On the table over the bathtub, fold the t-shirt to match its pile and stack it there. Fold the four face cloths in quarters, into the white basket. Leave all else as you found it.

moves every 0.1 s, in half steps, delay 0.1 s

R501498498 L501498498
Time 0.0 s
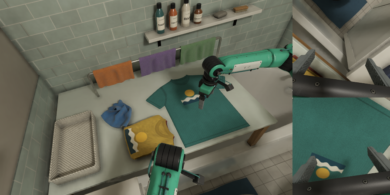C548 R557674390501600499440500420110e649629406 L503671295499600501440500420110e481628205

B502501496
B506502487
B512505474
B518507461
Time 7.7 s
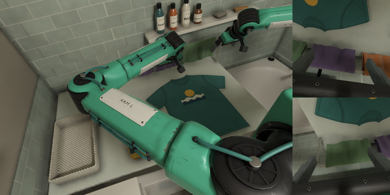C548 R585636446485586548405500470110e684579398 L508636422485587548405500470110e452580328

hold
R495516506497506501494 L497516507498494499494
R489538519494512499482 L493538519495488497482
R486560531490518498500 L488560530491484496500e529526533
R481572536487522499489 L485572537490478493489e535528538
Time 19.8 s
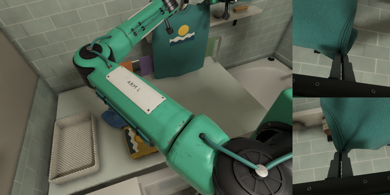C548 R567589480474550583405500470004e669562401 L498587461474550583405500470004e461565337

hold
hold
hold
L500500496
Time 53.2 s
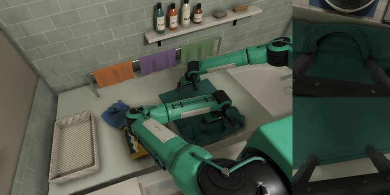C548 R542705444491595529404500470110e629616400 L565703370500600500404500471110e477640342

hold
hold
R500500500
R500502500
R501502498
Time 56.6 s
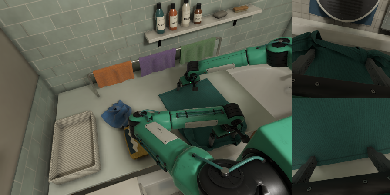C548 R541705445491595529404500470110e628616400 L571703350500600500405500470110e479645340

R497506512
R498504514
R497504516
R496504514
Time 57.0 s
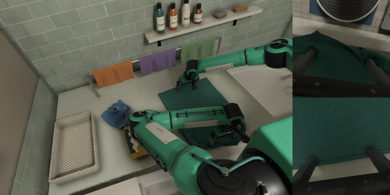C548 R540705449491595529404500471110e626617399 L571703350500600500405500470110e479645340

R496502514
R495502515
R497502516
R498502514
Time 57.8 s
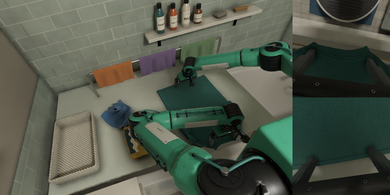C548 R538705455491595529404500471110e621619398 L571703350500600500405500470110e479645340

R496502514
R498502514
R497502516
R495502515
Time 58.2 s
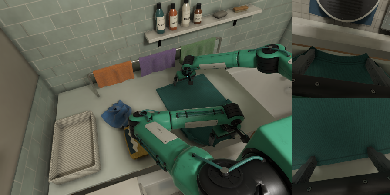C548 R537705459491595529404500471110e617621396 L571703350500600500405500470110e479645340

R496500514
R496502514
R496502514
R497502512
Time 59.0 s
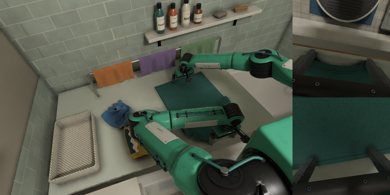C548 R535705464491595529404500470110e610623393 L571703350500600500405500470110e479645340

hold
R506486496502500501494 L500480504500492500494
R510466493502500501490 L501458512500484500482
R512448492500500500490 L502442521500474500500
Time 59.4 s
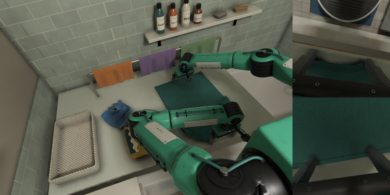C548 R536702464490595530404500470100e614620395 L571699352501600500407500464092e479643341

R515444491500498500486 L504440524501468503494
R518460495 L505460528501466503500
R518484499498500499494 L506484531500466500495
R518498504 L506498534500466500500
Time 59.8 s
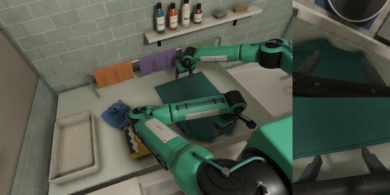C548 R539694463491595529405500470080e620615398 L571690358500600500418500442081e480642343

R518500504498500499495 L506500534500466500495
R522500504 L507500536500466500500e512502508
R524498505500500500495 L509500537500466500495e514500508
R526498505 L511500538502466501500
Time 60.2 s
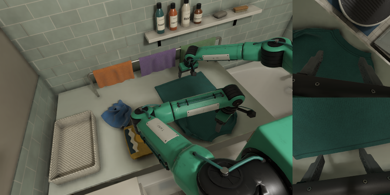C548 R543695465491595529405500470070e624615399 L573690366500600500436500423071e483643345

R524498505498500499495 L511500538502466501496
R526500505 L510500540500466500500
R530500507498500499494 L512500541500466500495
R532500508 L516500542502466501500
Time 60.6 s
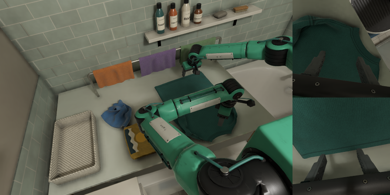C548 R549695466491596528405500470059e628614400 L576691375500600499458500409062e488644346

R533500509500500500495 L515500544502466501495
R533502509498500499500 L515500544500466500500
R535504510498500499495 L516502547500466500495
R537504510 L518502548502466501500e532498517
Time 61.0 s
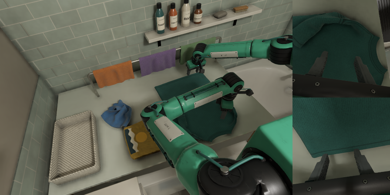C548 R556696469492596527405500470049e633615402 L579691385500600499483499402052e494646349

R537504510500500500495 L519502550502466501495e532496517
R540504514498500499500 L520502551502466501500e537500515
R541506512498500499494 L520502551500466500495e540500514
R544508514 L520504553500466500500
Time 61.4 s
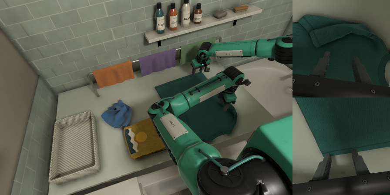C548 R565698472492596526405500470038e639615402 L583692397500600499509499400042e502645352

R542508513500500500500 L521504554503466499500
R534506511 L518502543503474499500
R523502506498500499500 L511500529502482501500
R513500501 L505500513
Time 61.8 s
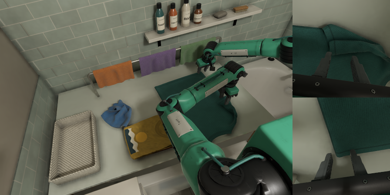C548 R573700475492597525405500470038e644616403 L587693407500600500529500404042e510645355

R503498499500500500497 L501498503500498500497
R499498497500500500497 L499498497501500498497
hold
hold
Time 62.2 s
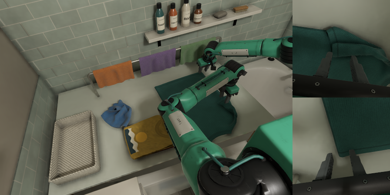C548 R573700475492597524405500470035e644616403 L588693407500600500530500404039e511645355

hold
hold
hold
R498496495 L497498497
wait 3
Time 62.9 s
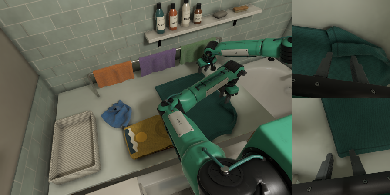C548 R573700475492597525405500470035e644616403 L587693407500600500529500404039e510645355

R498498499502500501503 L501500503
R495498502502500501505 L504504506
R492500503 L505510509
R491502505 L505514509
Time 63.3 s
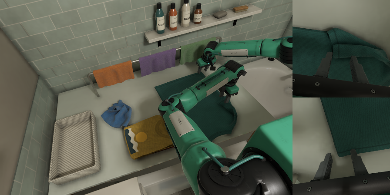C548 R572700476492596525405500470040e643617402 L588695409500600500529500404039e512645355

R494506504 L506518507
R495506502 L505520503
R496510498 L502520501
R499510497500500500503 L498518499
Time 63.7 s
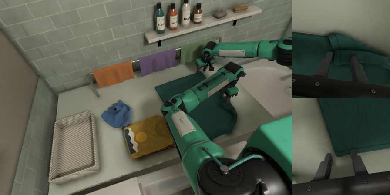C548 R571702477492596525405500470040e640618402 L589699410500600500529500404039e514647355

R499510497 L499516497
R499506497 L499512497
hold
hold
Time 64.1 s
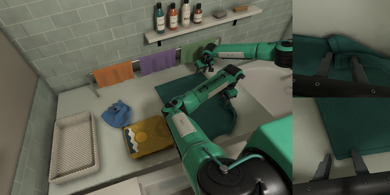C548 R571704477492597525405500470043e639620402 L589702410500600500529500404039e515648354

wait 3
L497500497500500500496
L498502495500500500491
Le500494504
hold
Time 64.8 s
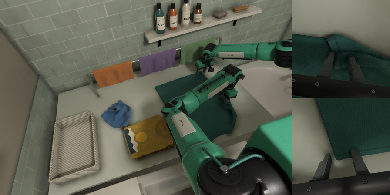C548 R571704477492596525405500470043e639620402 L589702410500600500529500404030e514648354

hold
L500498496500500500495
hold
L500498496500500500495
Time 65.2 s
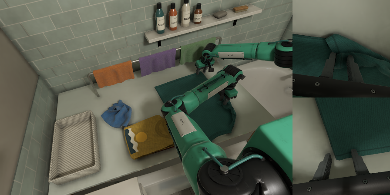C548 R571704477492597525405500470043e639620402 L589702410500600500529500404025e514647354

hold
L500498496502500501495
hold
L500498496500500500500
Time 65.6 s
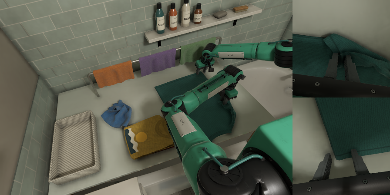C548 R571704477492596525405500470043e639620402 L589702409500600500529500404015e514647354

hold
L500498496500500500495
hold
hold
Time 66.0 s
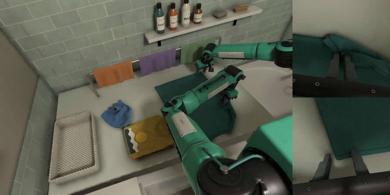C548 R571704477492596525405500470043e639620402 L589702409500600500529500404010e514648354

hold
L501500498500500500497
hold
L500498496
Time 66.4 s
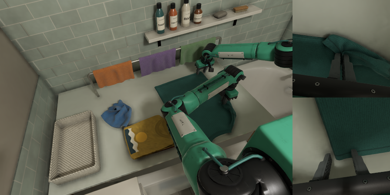C548 R571704477492596525405500470043e639620402 L590702409500600500529500404006e514648354

hold
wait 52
R499498497
R499500497
R499502497
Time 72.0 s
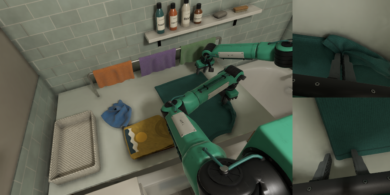C548 R571704477492596525405500470043e639620401 L590702409500600500529500404006e514648354

R501502498
R499502497
R499502497
R497502497501500498492
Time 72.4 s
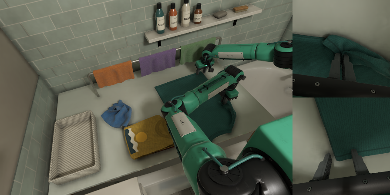C548 R570705477492596525405499470043e638621401 L590702409500600500529500404006e514648354

R495500496
R494500495500500500492
R494500495
R494502495500500500494
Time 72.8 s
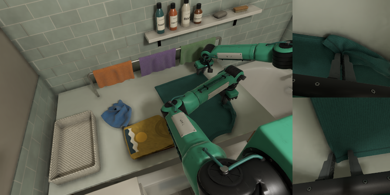C548 R569705477492597525405500470028e637621401 L589702409500600500529500404006e514648354

R492502494
R492502494501500498493
R492502494
R492502494500500500494
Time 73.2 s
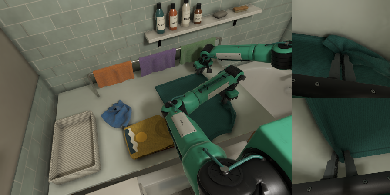C548 R568705477492596525405500470015e635621401 L590702408500600500529500404006e514648354

R492502494
R494502495500500500495
hold
hold
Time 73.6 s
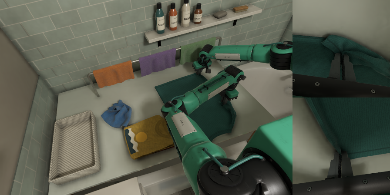C548 R566705476492597525405500470004e634621401 L590702408500600500529500404006e514648354

R500504496
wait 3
R500502496
hold
hold
R502496496 L503490497500504500500
R502490496 L507482494500510500500
R501482498 L510472492501518498495
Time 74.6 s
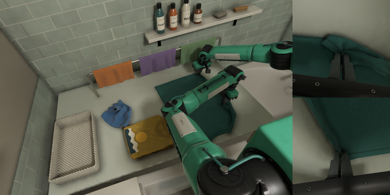C548 R566705476492597525405500470004e635621401 L590700408500600500526500403005e514647355

R502476496 L513464491501522498500
R502472496 L513460491500522500500
R502472496 L516464490500522500500
R502478496 L512472492500518500500
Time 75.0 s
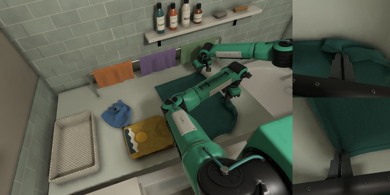C548 R567700476492597525405500470004e637618402 L593693407500600500510500400004e515643356

R501486498 L507478494500512500500
R501492498 L504488495
hold
hold
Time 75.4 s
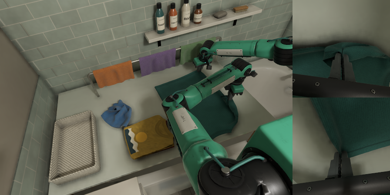C548 R567698476492597525405500470004e637617402 L595690406500600500505500400004e516642357

L499498497
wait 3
R497492497 L500486496500510500500
R497488497 L501474494500518500500
R496484494 L501462489500526500500
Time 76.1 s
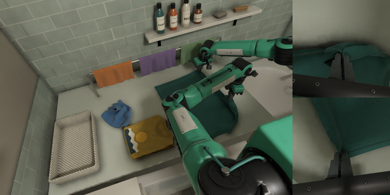C548 R566697476492597525405500470004e637616402 L595688406500600500498500400004e515641358

R494482493 L501454487500534500500e493472510
R492482494 L502454490500536500500e492466512
R489484495 L502460492500536500500
R490488493 L498464495500536500500
